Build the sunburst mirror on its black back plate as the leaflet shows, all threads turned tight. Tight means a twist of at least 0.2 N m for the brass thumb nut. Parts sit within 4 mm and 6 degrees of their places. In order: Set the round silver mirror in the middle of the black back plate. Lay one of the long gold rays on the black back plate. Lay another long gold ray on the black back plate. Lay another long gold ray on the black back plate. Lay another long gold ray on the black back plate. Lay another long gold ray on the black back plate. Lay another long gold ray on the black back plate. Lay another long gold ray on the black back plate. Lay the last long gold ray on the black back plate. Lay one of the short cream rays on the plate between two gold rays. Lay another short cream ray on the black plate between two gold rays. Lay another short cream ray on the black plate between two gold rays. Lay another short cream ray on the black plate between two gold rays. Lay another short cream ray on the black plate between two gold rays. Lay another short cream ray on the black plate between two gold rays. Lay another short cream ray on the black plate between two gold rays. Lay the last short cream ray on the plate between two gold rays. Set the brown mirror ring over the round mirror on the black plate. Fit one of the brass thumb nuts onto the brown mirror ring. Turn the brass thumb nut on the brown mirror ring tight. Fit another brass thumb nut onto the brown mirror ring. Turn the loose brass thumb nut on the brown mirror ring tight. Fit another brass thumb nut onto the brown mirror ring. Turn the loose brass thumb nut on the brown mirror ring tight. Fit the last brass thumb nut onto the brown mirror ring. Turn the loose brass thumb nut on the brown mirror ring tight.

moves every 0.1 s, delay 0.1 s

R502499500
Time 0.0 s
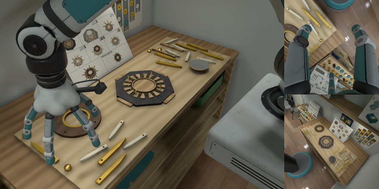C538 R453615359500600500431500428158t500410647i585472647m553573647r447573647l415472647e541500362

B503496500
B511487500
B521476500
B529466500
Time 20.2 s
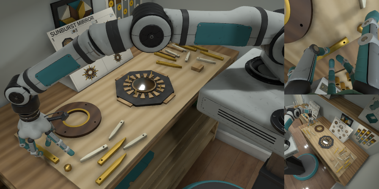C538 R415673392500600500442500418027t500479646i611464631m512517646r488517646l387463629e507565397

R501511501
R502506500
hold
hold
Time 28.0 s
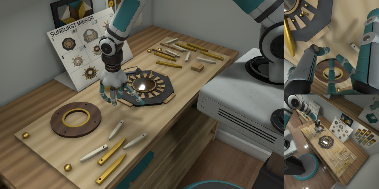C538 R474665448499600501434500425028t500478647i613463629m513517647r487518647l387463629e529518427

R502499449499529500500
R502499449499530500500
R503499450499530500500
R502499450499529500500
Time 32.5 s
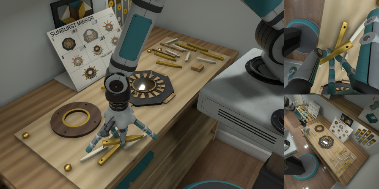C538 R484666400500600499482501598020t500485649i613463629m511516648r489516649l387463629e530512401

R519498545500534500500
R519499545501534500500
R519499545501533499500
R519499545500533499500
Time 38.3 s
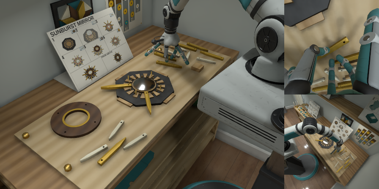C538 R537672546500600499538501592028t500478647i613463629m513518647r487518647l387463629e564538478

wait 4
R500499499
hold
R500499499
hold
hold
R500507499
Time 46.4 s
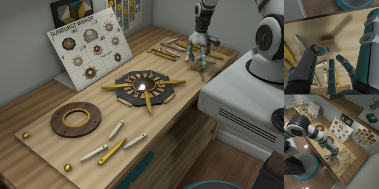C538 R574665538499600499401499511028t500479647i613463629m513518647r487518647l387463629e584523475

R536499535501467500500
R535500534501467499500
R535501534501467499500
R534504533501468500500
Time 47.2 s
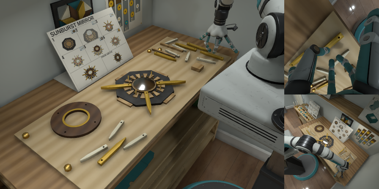C538 R603669567499600499433499426028t500479647i613463629m513518647r487518647l387463629e599544486

hold
hold
hold
R500507499501500499500
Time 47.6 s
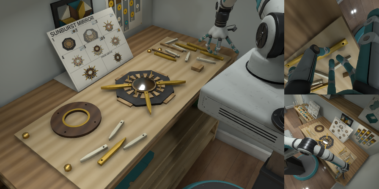C538 R605672568499600500440499420028t500479647i613463629m513518647r487518647l387463629e600547487

R500515499
R499516498501501500500
R500511498
R500505498
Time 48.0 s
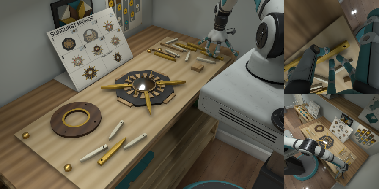C538 R605677568500600500440500420028t500479647i613463629m513518647r487518647l387463629e600551488

R500500499
hold
hold
Rt500504500m499498500r501498500
hold
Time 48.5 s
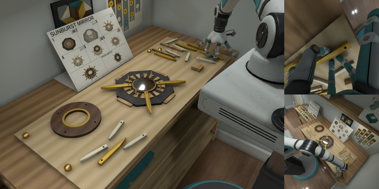C538 R605679568500600501439501421027t500479647i613463629m513518647r487518647l387463629e600552488

Rt500504500m499498500r501498500
Rt500504500m499498500r501498500
Rt500504499m499498500r502498500
Rt500504499
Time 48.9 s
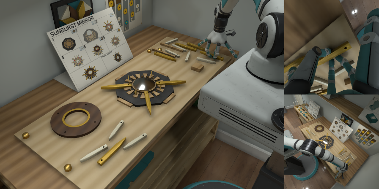C538 R605679568500600501439501421021t500484647i613463629m512516647r488516647l387463629e600552488

Rm498498500
Rt500504499r501498500
hold
Rm499498500
hold
Rm500497500
R499497498
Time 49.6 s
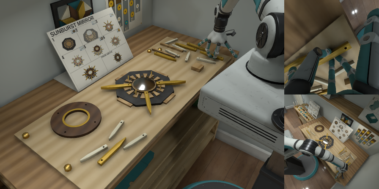C538 R605679568500600501439501421020t500485648i613463629m511516648r489516648l387463629e600552488

R497488497
R492477496
R479471490
R466472483
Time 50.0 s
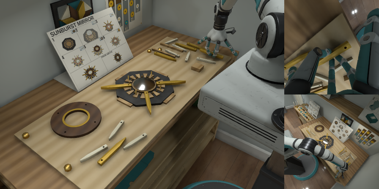C538 R603674567500600501439501421020t500485648i613463629m511516649r489516648l387463629e599547487

R457478479
R453484478
R452490477
R451493476
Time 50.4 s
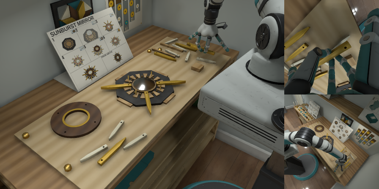C538 R585664559500600501439501421020t500485648i613463629m511516649r489516648l387463629e590534482

R451495476
R451497476
R451498476
R450498477
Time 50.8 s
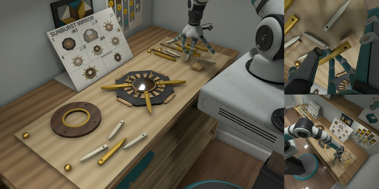C538 R564663549500600501439501421020t500485648i613463629m511516649r489516648l387463629e579528478

R450499477
R451500476
R452499476
R451498477
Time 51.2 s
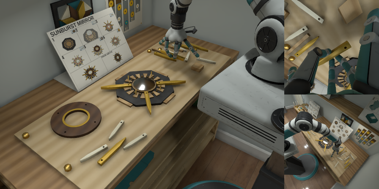C538 R541663539500600501439501421020t500485648i613463629m511516649r489516648l387463629e567526473

R451499477
R451499477499500500500
R451499477
R451499477
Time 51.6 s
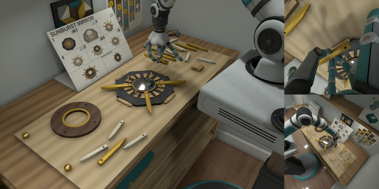C538 R519663529501600501439501421020t500485648i613463629m511516649r489516648l387463629e556527468

R452499477
R452499477
R452500478
R455502479
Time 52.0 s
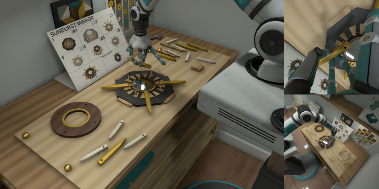C538 R497663519501600501439501421020t500485648i613463629m511516649r489516648l387463629e545530462

R465505483
R477508488
R489505494
R497501498
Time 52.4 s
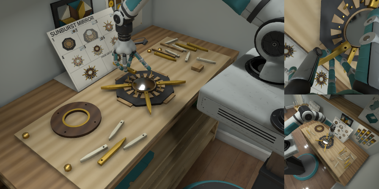C538 R481665512501600500439501421020t500485648i613463629m511516649r489516648l387463629e537535458

hold
R502499501500500501500
hold
R501500500
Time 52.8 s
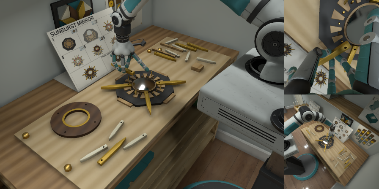C538 R480666511500600500439501421020t500485648i613463629m511516649r489516648l387463629e536536458

R502506501499500501500
R502512502498501501500
R502515501498501500500
R502513500498501500500
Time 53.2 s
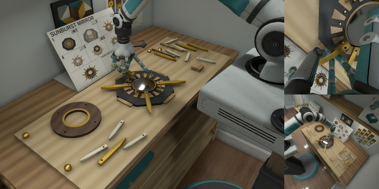C538 R480669512499600499439499421020t500485648i613463629m511516649r489516648l387463629e536538459

R502509500
R501506500
R501505499
R501504499
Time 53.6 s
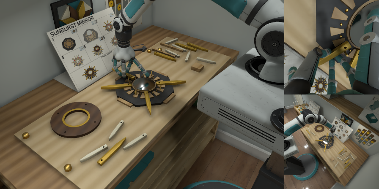C538 R480674512499600497438497422020t500485648i613463629m511516649r489516648l387463629e535542461

R501503500
R501503500
hold
hold
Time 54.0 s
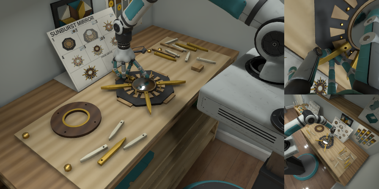C538 R480676512500600497438497422020t500485648i613463629m511515649r489516648l387463629e535544461

Rt500503499m500498499r500498499
Rt500501500m500499500r500499500
Rt500499500m500501500r500501500
Rr499501500
Rt500499500m501501500r499501500
R502497500t500499500r499501500
R502488499500501500500t500497500m503503500r498503500
R501478495500504500500t500494499m503504499r497504499
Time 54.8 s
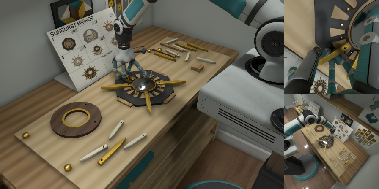C538 R480675512500600497438497422024t500483648i613463629m512517649r489518648l387463629e535544461

R500477480500509500500t500495499m502502498r498502499
R499483463501514500500t500498499m500500498r500499499
R499490453501517500500m499499499
R499495449500518500500r501498500
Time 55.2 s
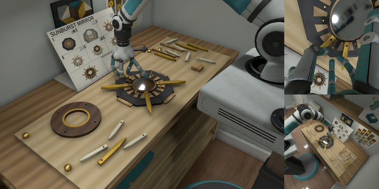C538 R480667500499600498426498433030t500478647i613463629m514519647r487519647l387463629e535533455

R499498449499519500500m499499500
R499499449499519500500r500499500
R499499449500519500500
R499499449500519499500
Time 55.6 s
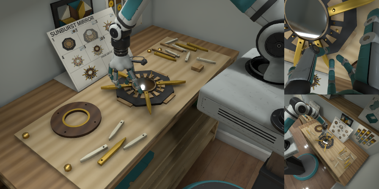C538 R479666478498600499410498457028t500478647i613463629m513518647r487518647l387463629e533524445

R499499449500519499500
R499499449500519500500
R499499449499519500500
R499499449499519500500
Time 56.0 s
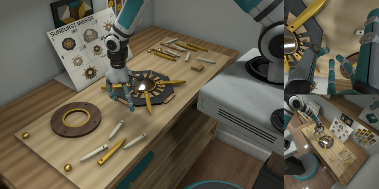C538 R478666455499600500401499485028t500478647i613463629m513518647r487518647l387463629e531519433

R499499450500519500500
R499499449500519500500
R499499449499519500500
R499499449499519500500
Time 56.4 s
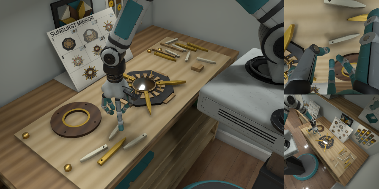C538 R477666432499600501401499514028t500478647i613463629m513518647r487518647l387463629e529516421

R499499449499519500500
R499500449499519500500
R499503451500518500500
R499506455500517500500
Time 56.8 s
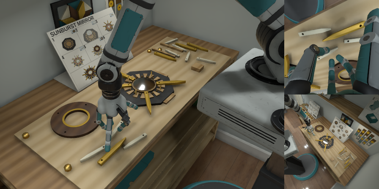C538 R476667410500600501409499542028t500478647i613463629m513518647r487518647l387463629e527515408

R500510466499514500500
R501513479499511500500
R500508490
R501502497
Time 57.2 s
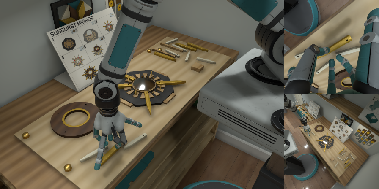C538 R475672396500600501419500559028t500478647i613463629m513518647r487518647l387463629e524519399

hold
hold
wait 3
R502499501
hold
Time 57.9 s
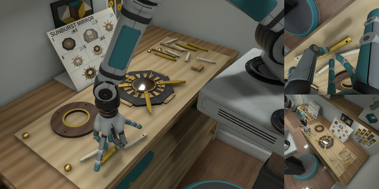C538 R475672396500600500419500559028t500478647i613463629m513518647r487518647l387463629e524519399

hold
hold
R500507500t500502499m499498499r501498499
R500514500500501500500t500505498i498500501m497496498r503496498l503501503
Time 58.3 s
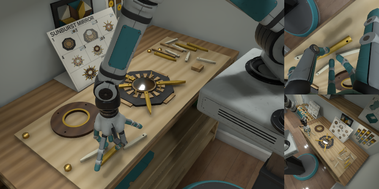C538 R475672396500600500419500559028t500478647i613463629m513518647r487518647l387463629e524519399

R501515500t500501499i500500499m499499499r501499499l500500501
R501510500t500503499i499500501m498497499r502498499l502501502
R501505500t500505498i495502504m497496498r503496498l505501504
R501501500l507502506
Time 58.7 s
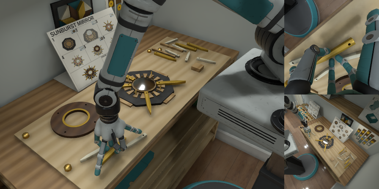C538 R475678396500600500420500560021t500482645i612463630m510515645r489515645l390464632e521524399

Rt500497502i502499498m502502502r498502502l496499496
Rt500496502m503503502l495499496
Rt500503500m499498500r501498500l491497492
Rt500504500i501500499m499498500r501498500
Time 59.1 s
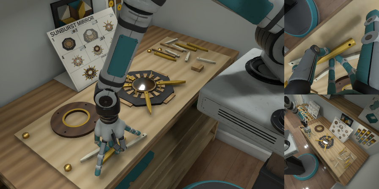C538 R475678396500600500420500559023t500480646i612463630m511516647r489516647l392465634e520524399

hold
Rt500504500m499498500r501498500
hold
Rm499498500r501498500
Rt500504499
hold
Rt500504499r501498500
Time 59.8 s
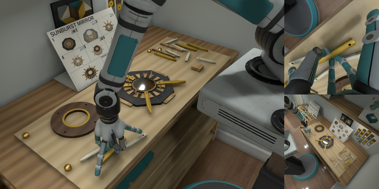C538 R475678396500600500420500559019t500484648i612464630m510515648r490515648l386463628e520524399

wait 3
R502488502500503500500
R505477505500507500500
R512471515500514500500
R521471527500519500500
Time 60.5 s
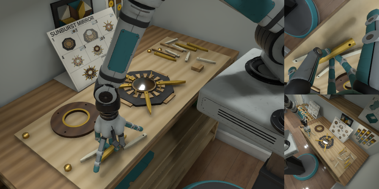C538 R476674397500600500423500563019t500484648i612464630m510515648r490515648l386463628e523520399

R526477536500522501500
R529485540500524500500
R531491541500524499500
R532494541500523500500
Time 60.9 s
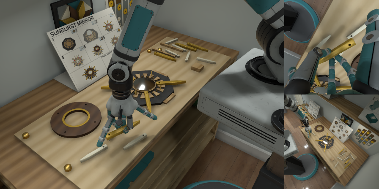C538 R484664410499600500443500582019t500484648i612464630m510515648r490515648l386463628e532510408

R532496542500523500500
R532497543501524500500
R532498543501524500500
R532499542500523499500
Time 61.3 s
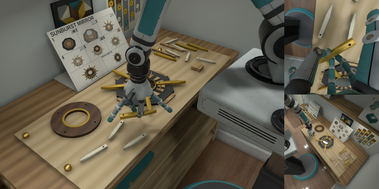C538 R500662431499600499481500598019t500484648i612464630m510515648r490515648l386463628e539506419

R532500542500523499500
R531500542501524500500
R532499542501524500500
R532499542501523500500
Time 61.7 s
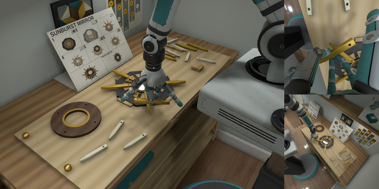C538 R513662449499600499518501598019t500484648i612464630m510515648r490515648l386463628e545505431

R531500541501522499500
R529502539501521499500
R522506531501518500500
R516508521500513500500
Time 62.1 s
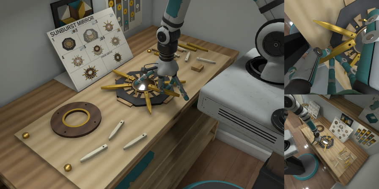C538 R526663467500600500550501587019t500484648i612464630m510515648r490515648l386463628e553505442

R509505510500507499500
R503501503
R500500500501500500500
hold
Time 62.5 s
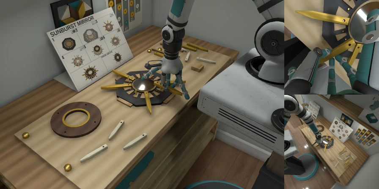C538 R531665473500600499561500579019t500484648i612464630m510515648r490515648l386463628e555507447

R501499500
R501500500
R501506500499500500500
R501512500
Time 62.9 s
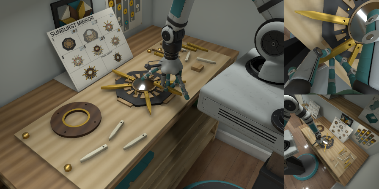C538 R530666473500600500561500580019t500484648i612464630m510515648r490515648l386463628e554507447

R502514500499501500500
R501512500
R501509500499500501500
R501506500
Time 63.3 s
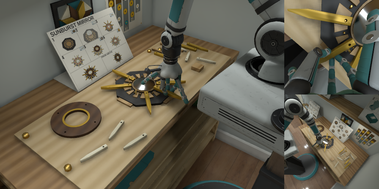C538 R530672473500600498561501579019t500484648i612464630m510515648r490515648l386463628e552512451

R501505500
R501504500
R501504500
R501503500
